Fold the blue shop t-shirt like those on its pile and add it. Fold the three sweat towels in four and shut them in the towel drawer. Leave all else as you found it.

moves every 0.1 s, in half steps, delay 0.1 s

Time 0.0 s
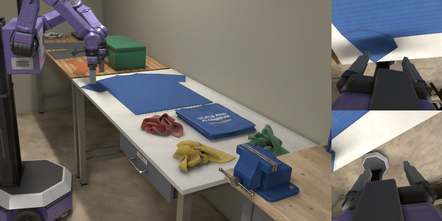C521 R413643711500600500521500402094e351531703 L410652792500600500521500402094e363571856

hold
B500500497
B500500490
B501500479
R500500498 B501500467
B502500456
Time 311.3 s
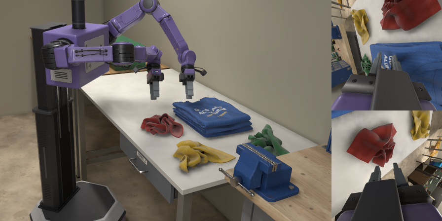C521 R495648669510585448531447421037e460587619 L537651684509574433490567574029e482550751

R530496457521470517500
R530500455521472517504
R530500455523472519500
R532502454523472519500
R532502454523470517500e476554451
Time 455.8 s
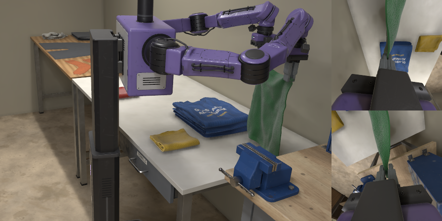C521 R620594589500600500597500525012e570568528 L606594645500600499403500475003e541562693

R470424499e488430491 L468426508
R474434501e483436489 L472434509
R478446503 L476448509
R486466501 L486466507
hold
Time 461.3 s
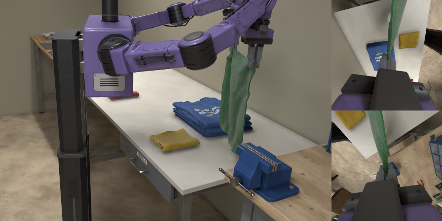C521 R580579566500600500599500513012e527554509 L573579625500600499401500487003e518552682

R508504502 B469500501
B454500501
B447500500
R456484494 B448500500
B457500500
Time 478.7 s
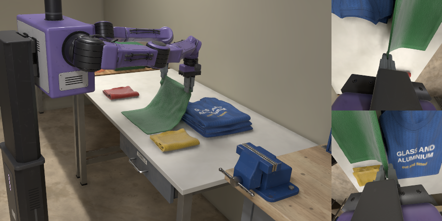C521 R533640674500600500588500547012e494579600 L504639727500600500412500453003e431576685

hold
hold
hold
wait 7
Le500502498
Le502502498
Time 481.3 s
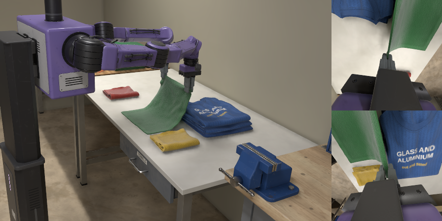C521 R533640674500600500588500548012e494579600 L504639727500600500412500453003e430577687

R485502487502500498500 L477508489e433468597
R475504481502500496500 L461520480498500500500e473360529
R465508474502500494500e539518436 L451520476498498498500e532306424
R454514466504502492500e541520430 L439522479502494494500
R452518462506500492500e537518430 L418520510510484490500
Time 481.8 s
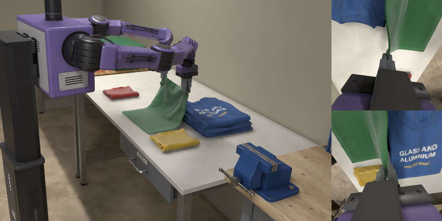C521 R529640672503600501588497548012e500581592 L504640720502600500409501459003e424570696

R450522466507500488500e531516432 L401512555517470479500
R449526470509500484500e525518439 L392506583523464471500
R447530477509500482500 L399508571523470469500
R449534476511500479500 L430526509515490475500
R457538474511500479500 L447538481513498479500
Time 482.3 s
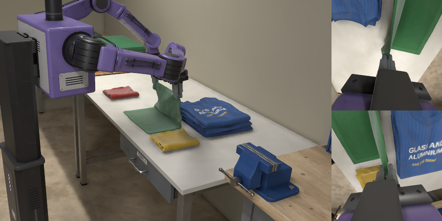C521 R518646665515599507587484547012e507586576 L490646718515599507413516453003e425538682

R467540472513500477500 L457540474513498479500
R469540473513500475500 L459540474513498477500
R467542476513500473500e502524468 L457540476515500475500
R465542478513500473500e499528474 L457540478515500473500
R469542477513500473500 L459542478515500473500
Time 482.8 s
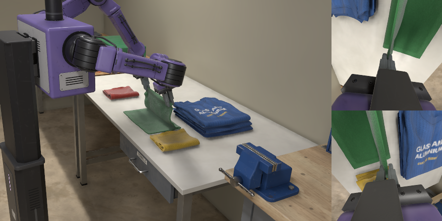C521 R510654660531594517582465544012e509590568 L481654714530594517417535455003e423533681

R473544477513500473500 L463544478515500473500
R475544477515500471500 L463546476515500473500
R473544479515500471500 L463544476515500471500e507532522
R471542479515500471500 L461544478515500471500e509540524
R471542479513500471500 L459542478515498473500e511548523
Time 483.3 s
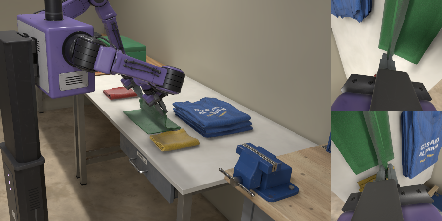C521 R504663655548584526574445540011e507595565 L474663709548584526426555461003e424538684

R469540479513500471500 L457542478515498473500e519554515
R469540479513502473500 L457540478513498473500e522560509
R467538480513502473500 L455540478513500473500e528568501
R469538479513502471500 L455540478513500473500e530576495
R467536480513500471500 L455538476515500473500e530586491
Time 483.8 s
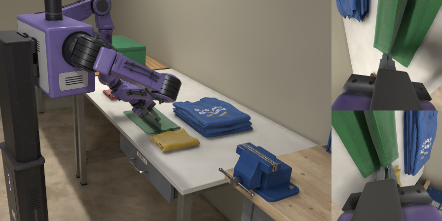C521 R497671651562570534562429533011e503603566 L465671704563570534438571467003e428550685

R471532479511500475500 L459534480513500477500e527580485
R475526483509500480500 L467528484511500481500e519568489
R483516489507500486500e486518511 L477518487505500488500e514548489
hold
hold
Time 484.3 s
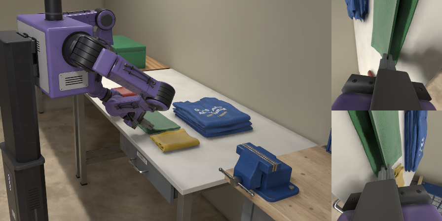C521 R491676648572558539551418527004e500609568 L458676701572558539449581473003e432562683

hold
hold
R500502500 L500500500502500498500
R494506496502500496500 L498504498504500494500e500516504
R488506495504500492521e491508512 L496506496506500490522e500526506
R488498497e495500514 L498498496
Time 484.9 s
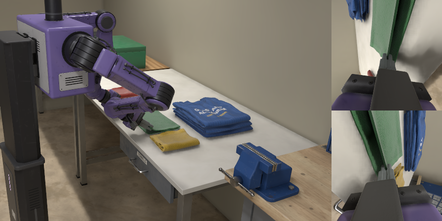C521 R490677648573556539549417527004e499610568 L458677700573556539450583474004e432564684

R490486498502500496512e503490514 L498490496502500496511
R482484493498500502500 L488486493
R469486483496500504500 L475486487498500504500
R463486480494500510500 L469486483494500510500
R461482480493500514500 L469482483491500516500
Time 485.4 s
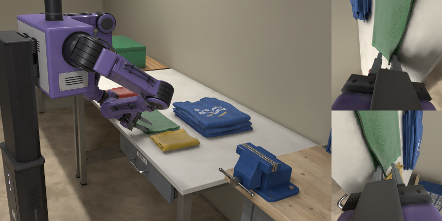C521 R487675647574555539548416527027e499609570 L456675699574554540452584474028e432564683

R467474484489500521500 L475476485489500521500
R473468487487502525503 L479468489485500525503
R484464491485502527500 L488464493483496525500e465412518
R490462492485500529500 L492462496481492525500e457410520
R496462492485500527500 L498464498479490523500
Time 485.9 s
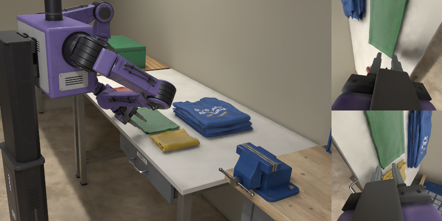C521 R481669643564569534561428533030e502606566 L451669696564569535440573466031e427547686

R500462492485500527504 L500462500479490523504
R504464492485500527500e519470479 L506462502479490523500
R508462492487500527500e517470477 L508462504479490523500
R512462489487500527500e517470475 L514460505477490523500
R516462491487502525503e517468477 L516460507477488521503
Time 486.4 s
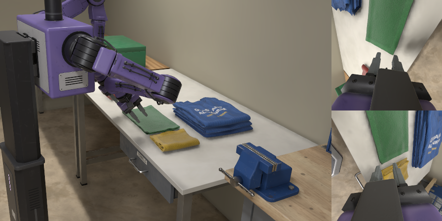C521 R481662641550582527572443539034e505601563 L451662697550581529433558453035e419534687

R516468493489500523500e513472481 L516466507481490519500
R512474495491500516500e509480486 L514474505487494515500
R508484498494500510500 L510486504492496508500
L506492502496498504500
hold
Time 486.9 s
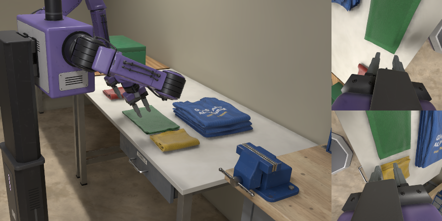C521 R483656640538590520580457543037e508595559 L455656698538590521430543443038e414525683

hold
hold
R503488484498504506500
R506476466497510512503
R511460443495516520500
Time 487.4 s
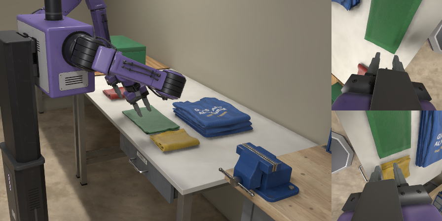C521 R484654638535592518582460542040e509594557 L455656698538590521430542442038e414524683

R517450427495522524500e512462425
R518444419493524526500e510460411
R520442415493524528500
R522440415491524528500
R524440415493526528503
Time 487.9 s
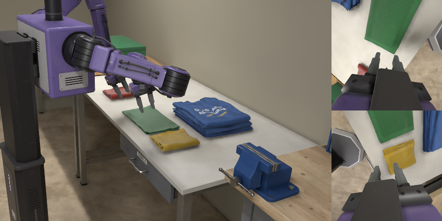C521 R488643622520597510593478529040e511585539 L455656698538590521430542442038e414525683

R528440415495526522500
R530440414497526514500
R534438414498526508500e465462402
R534438414500528506500
R536440414500528506500
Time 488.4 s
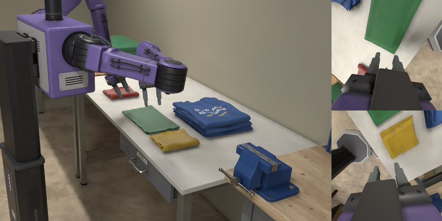C521 R494630604511599506599488512043e505576519 L455656698538590521430542442038e414524683

R538440414500528506500
R540440414500528506500
R540442416498526504500
R534450426498522504500
R525462445498518504500
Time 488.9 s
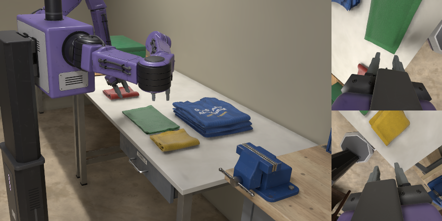C521 R502618587508600505599492493043e493570501 L455656698538590521430542442038e414525683

R516478465
hold
hold
hold
hold
hold
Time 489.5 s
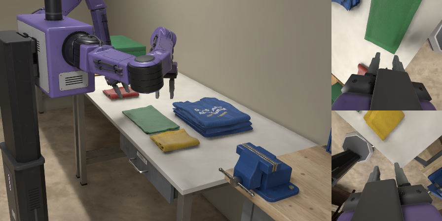C521 R504616583507600504599493488043e489569498 L455656698538590521430542442038e414524683

L502502496498500500500
L507504484494500500500
L512510467488502501500
L521514447480502503500e508512502
L526520427472502503500e512516501
L532522408466502506500e516520501
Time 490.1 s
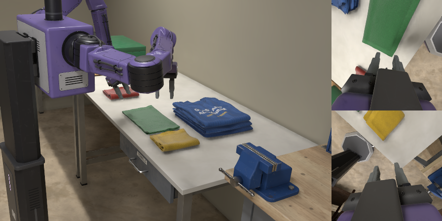C521 R504616583507600504599493488043e490569498 L457657692537592513429537440038e415526684

L533522388460500510500e516526507
L532520374457500514500e519530511
L529518362455500520500
L525512357453500524500e521540513
L521504353455498530500e521544515
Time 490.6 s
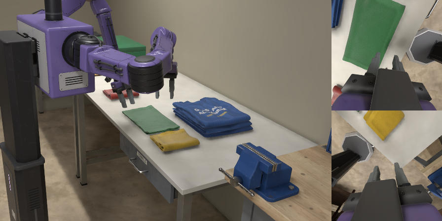C521 R504616583507600504599493488043e490569498 L464662668528595486427512433038e420532684

L515496355460496536500e521548517
L512488365468494540500e521550515
L510482379476492541500e521554513
L513476395486490541500e521556511
L518472413496486540500e521558511
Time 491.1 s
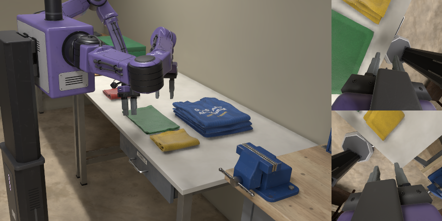C521 R504616583507600504599493488043e490569498 L467661640505593463432476431038e424542687

L527468433504480538500e520560509
L536466454514474533500e518560507
L545462476521468529500e516560505
L552462495529462523500e512558505
L559460513533454516500e510556506
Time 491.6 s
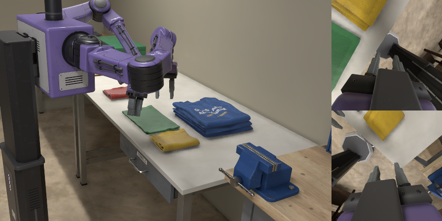C521 R504616583507600504599493488043e490569498 L474654628487594468451466420038e428554688

L565462529537448510500e510554502
L568462545536444506500e508552502
L567464557538440504500e506550500
L563466567536438500500e506548500
L560468571536438498500e504542498
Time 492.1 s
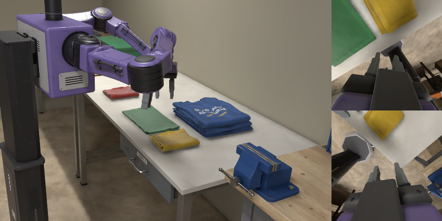C521 R504616583507600504599493488043e489569498 L487646635488599488488486402038e430565688

L552470574534440494500e502540502
L544474574532442494500e502538498
L535478570528448495500e498530500
L529482565524452495500e500530498
L521486557520460495500e502522498
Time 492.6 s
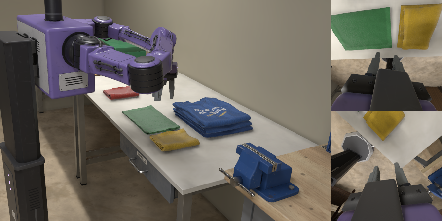C521 R504616583507600504599493488043e490569498 L497640650492599506529508405038e430572688

L514490545516468495500e500518500
L510494534512478495500e498510502
L505496520508486498500e500506500
L502498510
hold
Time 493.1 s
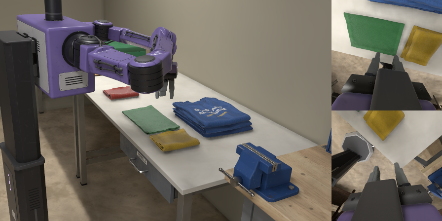C521 R504616583507600504599493488043e490569498 L500638658492599514547516413038e430575688

hold
hold
R500502500 L500502500
R500510500e498508498 L500512500e500512500
R500526500e498524498 L500528500e500528500
R500544500e498540498 L498546500e500544500
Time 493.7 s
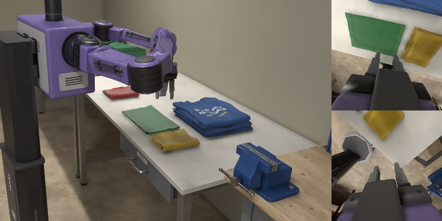C521 R504617583507600504599493488043e489570498 L500640659492599515547517413038e430577688

R500560500e498552498 L500560500e500554500
R500564500e498556498 L500562500e500558500
R500562500e498556498 L500562500e500558500
R500556502e500554500 L500554500e500556500
R498552502e500552500 L500552500e500552500
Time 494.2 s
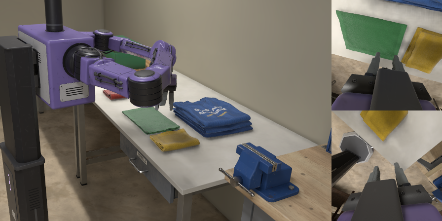C521 R504630583507600504599493488043e489581498 L500652658492599515547517413038e430588688

R498550502e500552500 L500550500e500550500
R500550500e498552498 L500550500e500550502
R500546500e498552498 L500546500e500550502
R500534500e500548500 L500536500e498544502
R500518500
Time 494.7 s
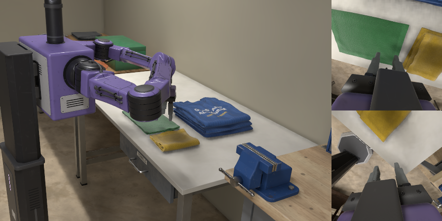C521 R504640583507600504599493488043e489592498 L500662658492599515547517413038e430599688

hold
hold
L498500500
R498502500
hold
hold
